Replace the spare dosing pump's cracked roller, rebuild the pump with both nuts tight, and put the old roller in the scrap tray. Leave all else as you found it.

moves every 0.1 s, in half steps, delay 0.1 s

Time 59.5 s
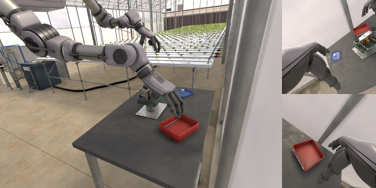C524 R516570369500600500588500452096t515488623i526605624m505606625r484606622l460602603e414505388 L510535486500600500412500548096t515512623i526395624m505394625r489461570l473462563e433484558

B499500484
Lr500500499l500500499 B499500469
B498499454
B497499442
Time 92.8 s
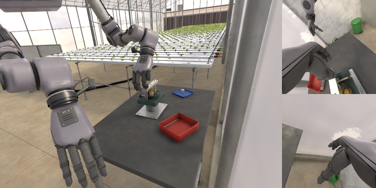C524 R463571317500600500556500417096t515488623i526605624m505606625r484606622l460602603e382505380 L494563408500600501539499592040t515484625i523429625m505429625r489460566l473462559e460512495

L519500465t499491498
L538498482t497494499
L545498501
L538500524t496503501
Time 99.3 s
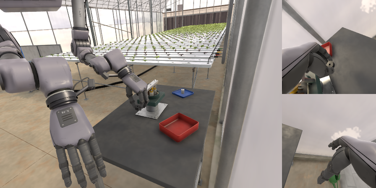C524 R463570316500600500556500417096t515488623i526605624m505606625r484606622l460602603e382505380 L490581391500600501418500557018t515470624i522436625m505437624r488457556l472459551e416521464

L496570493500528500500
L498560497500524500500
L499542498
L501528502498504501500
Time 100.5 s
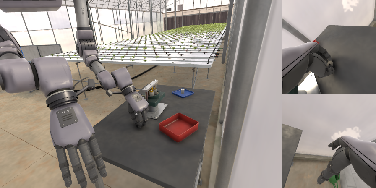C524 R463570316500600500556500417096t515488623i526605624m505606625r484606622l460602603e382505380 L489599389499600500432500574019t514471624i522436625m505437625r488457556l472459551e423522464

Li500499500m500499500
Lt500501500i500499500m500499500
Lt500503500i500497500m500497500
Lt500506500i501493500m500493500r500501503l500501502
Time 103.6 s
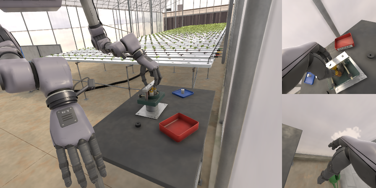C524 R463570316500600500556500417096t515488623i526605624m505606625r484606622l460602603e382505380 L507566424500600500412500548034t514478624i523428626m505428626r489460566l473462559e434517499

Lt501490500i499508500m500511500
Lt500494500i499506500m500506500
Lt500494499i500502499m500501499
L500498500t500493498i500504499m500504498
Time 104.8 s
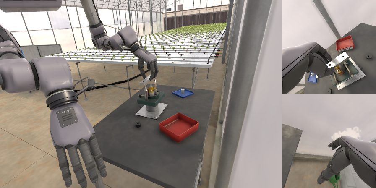C524 R463570316500600500556500417096t515488623i526605624m505606625r484606622l460602603e382505380 L503558426500600500412500548019t515470624i522436626m505437626r489460560l473462555e434515503

L439530543500502500500
L434544546r500499498l500499498
L431560545
L437572542r500499498l500499498
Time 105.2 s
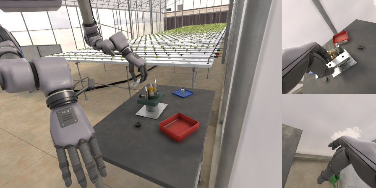C524 R463570316500600500556500417096t515488623i526605624m505606625r484606622l460602603e382505380 L490565435500600500413500549019t515470624i522436626m505437626r488459557l473462553e420511510

L447582536500502500500
L456590531
L468588521r500499500l500499499
L480582514
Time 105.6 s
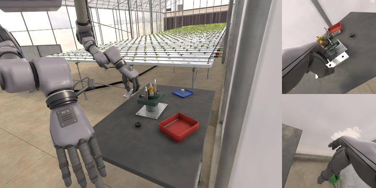C524 R463570316500600500556500417096t515488623i526605624m505606625r484606622l460602603e382505380 L479583442500600500413500550019t515470624i522436626m505437626r488458556l473461551e408508512

L491570508500502500500
L497556502
L498540501
L500526500
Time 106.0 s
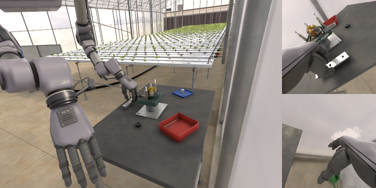C524 R463570316500600500556500417096t515488623i526605624m505606625r484606622l460602603e382505380 L477596443500600500414500551019t515470624i522436626m505437626r488457556l472460551e408510508

L501514502
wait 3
Lt501491498i500505499m500505499
L500500500500498500500t500500499i500501500m500501500
Lt500501500i500499500m500499500
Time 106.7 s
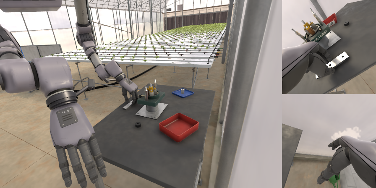C524 R463570316500600500556500417096t515488623i526605624m505606625r484606622l460602603e382505380 L477600443500600500414500551019t515471625i522436626m505437626r488457556l472460551e409511507

hold
Lt500499500i500498500m500498500
Lt500501500
Lt500504500i500495500m500495500
L500498500t500506500i501494500m500494500r500502504l500501504
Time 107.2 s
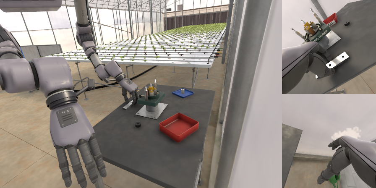C524 R463570316500600500556500417096t515488623i526605624m505606625r484606622l460602603e382505380 L477600443500600500413500550024t515473625i522434626m505434626r488457556l472460551e409511507

L500488500t500504500i500495500r500501505l500502506
L500474500500502500500r500501505l500502507
L502456499500508500500r500501506
L503440498500516500500l500500503
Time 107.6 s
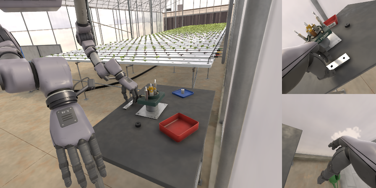C524 R463570316500600500556500417096t515488623i526605624m505606625r484606622l460602603e382505380 L477596443500600500414500551034t515478625i523429626m505429626r488459561l473462557e408510508

L512424493500526500500t500499500r500501504
L519414489501538502500
L533404481500550500500
L542404473500560500500
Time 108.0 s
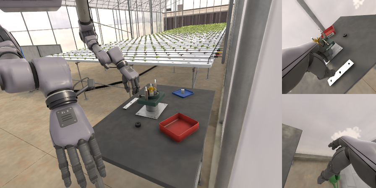C524 R463570316500600500556500417096t515488623i526605624m505606625r484606622l460602603e382505380 L480579441500600500427500569033t515477625i523429626m505429626r489460566l473462559e412506516

L553410464500564500500
L563418458500566500500
L570432454501560502500
L572448453501554502500
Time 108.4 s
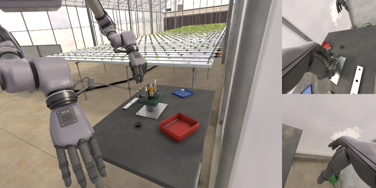C524 R463570316500600500556500417096t515488623i526605624m505606625r484606622l460602603e382505380 L492561434501600500467500594033t515477625i523429626m505429626r489460566l473462559e443498527

L565472457498540501500
L557492464498530501500
L539516475500520500500
L521536485500512500500
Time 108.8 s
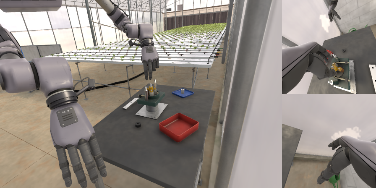C524 R463570316500600500556500417096t515488623i526605624m505606625r484606622l460602603e382505380 L505556425500600500494500600033t515477625i523429626m505429626r489460566l473462559e469491522

L506550494
L502554499500502500500
L500544500
L500532500
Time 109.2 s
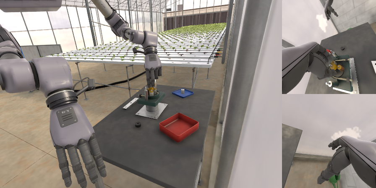C524 R463570316500600500556500417096t515488623i526605624m505606625r484606622l460602603e382505380 L507567424500600500498500600033t515477625i523429626m505429626r489460566l473462559e465500515

L500516500
hold
hold
Lm500501500
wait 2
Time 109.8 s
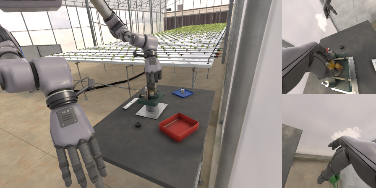C524 R463570316500600500556500417096t515488623i526605624m505606625r484606622l460602603e382505380 L506570424500600500498500600033t515477625i523429626m505429626r489460566l473462559e463503513

Lt500496500i500505500m500505500
Lt500492500i499509500m500508500
Lt500490500i499511500m500506500
Lt500495500i499507499m500507499
Lt500496499i500505499m500505499
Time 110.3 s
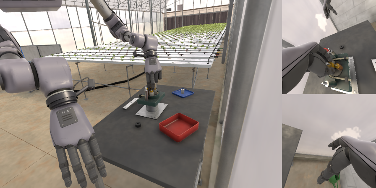C524 R463570316500600500556500417096t515488623i526605624m505606625r484606622l460602603e382505380 L506570424500600500498500600018t515469625i522437626m505436626r489460566l473462559e463503513

Lm500502499
Lt501493498i500505499m500503499r500500498l500500499
L501498502t501492497i500505498m500503498r500500497l500500497
L500486500t501492498i500506498m500504498
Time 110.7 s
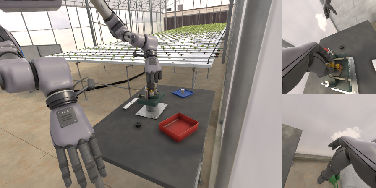C524 R463570316500600500556500417096t515488623i526605624m505606625r484606622l460602603e382505380 L506570424500600500498500600015t515469624i522438626m505438626r489460565l473462559e463503513

L500474500r500500497
L500466500r500500497l500500498
L500462500l500500498
L500458500r500500497l500500498
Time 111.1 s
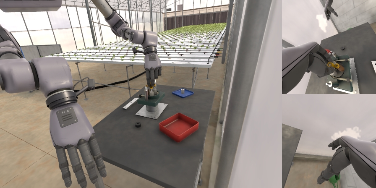C524 R463570316500600500556500417096t515488623i526605624m505606625r484606622l460602603e382505380 L506564424500600500498500600015t515468624i522439625m505438625r489460561l473462556e465500515

L497458499m500503499l500499498
L484464493
L469472486r500499498l500499498
L447490478
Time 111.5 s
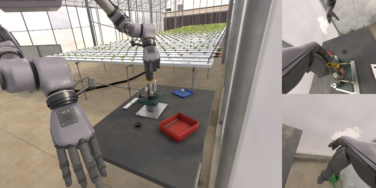C524 R463570316500600500556500417096t515488623i526605624m505606625r484606622l460602603e382505380 L504556423500600500498500600015t515468624i522439625m505438625r489460559l473461553e470494519

L432508471
L419530465500502500500r500499499l500499499
L412546461
L415560462
